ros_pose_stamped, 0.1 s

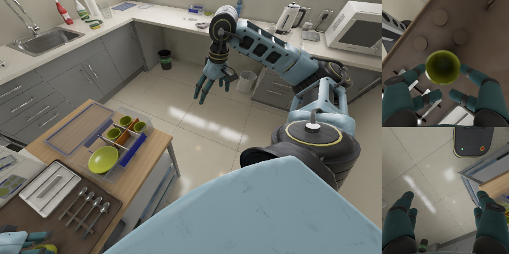R 399 -330 231, 0 0 -100, 0 100 0, 112, tips 19 -66 131, 19 66 131, -19 66 131, -19 -66 131. L 285 403 54, -19 7 -98, 31 95 0, 58, tips 19 32 131, 19 -42 131, -19 -13 105, -19 14 106. Base. Camera 111 -39 579, 46 -31 -83, -55 -83 0
right_pose: {position: {x: 0.3988, y: -0.3305, z: 0.2308}, orientation: {x: 0.000, y: -1.000, z: 0.000, w: 0.001}}
right_gripper: {position: 0.1117}
right_thumb: {thumb_x: 0.0186, thumb_y: -0.0659, thumb_z: 0.1312}
right_index: {index_x: 0.0186, index_y: 0.0657, index_z: 0.1312}
right_middle: {middle_x: -0.0186, middle_y: 0.0657, middle_z: 0.1312}
right_ring: {ring_x: -0.0186, ring_y: -0.0657, ring_z: 0.1312}
left_pose: {position: {x: 0.2849, y: 0.4026, z: 0.0543}, orientation: {x: -0.158, y: -0.982, z: -0.018, w: 0.101}}
left_gripper: {position: 0.0579}
left_thumb: {thumb_x: 0.0191, thumb_y: 0.0321, thumb_z: 0.1307}
left_index: {index_x: 0.0186, index_y: -0.0420, index_z: 0.1309}
left_middle: {middle_x: -0.0186, middle_y: -0.0132, middle_z: 0.1055}
left_ring: {ring_x: -0.0186, ring_y: 0.0135, ring_z: 0.1065}
base: {forward: 0.0000, left: 0.0000, turn_left: 0.000}

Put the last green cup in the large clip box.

right_pose: {position: {x: 0.3987, y: -0.3307, z: 0.2308}, orientation: {x: 0.000, y: -1.000, z: -0.001, w: 0.001}}
left_pose: {position: {x: 0.2859, y: 0.4029, z: 0.0668}, orientation: {x: -0.158, y: -0.982, z: -0.018, w: 0.101}}
left_gripper: {position: 0.0433}
left_thumb: {thumb_x: 0.0191, thumb_y: 0.0252, thumb_z: 0.1299}
left_index: {index_x: 0.0186, index_y: -0.0294, index_z: 0.1305}
left_middle: {middle_x: -0.0186, middle_y: -0.0127, middle_z: 0.1060}
left_ring: {ring_x: -0.0186, ring_y: 0.0138, ring_z: 0.1066}
base: {forward: 0.0000, left: 0.0001, turn_left: 0.000}
